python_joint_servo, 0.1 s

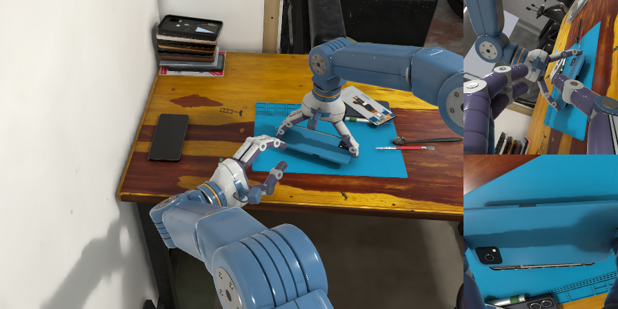R joints 118 10 50 -4 -66 -32, 691 -316 785, 2 0 -100, 90 43 2, 126, tips 0 -90 136, 12 89 137, -12 88 138. L joints 114 -14 65 103 -84 -110, 640 -130 907, -1 -100 0, -38 0 -93, 29, tips 0 24 146, 12 -22 147, -12 -22 146. Torso joints 541. Camera 220 331 1533, 54 -45 -71, -65 -76 -1
right.servo_j([2.063, 0.169, 0.877, -0.078, -1.146, -0.563])
right.gripper.move(0.126)
right.move_thumb(0.000, -0.090, 0.136)
right.move_index(0.012, 0.089, 0.137)
right.move_middle(-0.012, 0.088, 0.138)
left.servo_j([1.998, -0.251, 1.132, 1.793, -1.470, -1.919])
left.gripper.move(0.029)
left.move_thumb(0.000, 0.024, 0.146)
left.move_index(0.012, -0.022, 0.147)
left.move_middle(-0.012, -0.022, 0.146)
torso.move(0.541)

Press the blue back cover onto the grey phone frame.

right.servo_j([1.986, 0.201, 0.737, -0.066, -1.212, -0.609])
right.move_thumb(0.000, -0.079, 0.142)
right.move_index(0.012, 0.080, 0.142)
right.move_middle(-0.012, 0.080, 0.142)
left.servo_j([1.997, -0.251, 1.130, 1.792, -1.470, -1.918])
left.move_middle(-0.012, -0.022, 0.147)
